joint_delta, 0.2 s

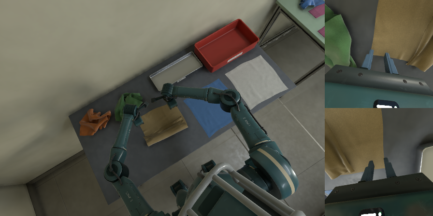R joints 76 14 -95 58 -96 76 -43, 564 -95 31, -1 1 -100, 100 -5 -1, 29. L joints 73 15 -88 54 -102 78 -53, 578 115 28, 0 0 -100, -100 5 0, 31. Torso joints 463. Base. Camera 220 53 1133, 30 -8 -95, -51 -85 -9

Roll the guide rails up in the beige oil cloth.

R492505498502496492515500 L495486498475500492472500
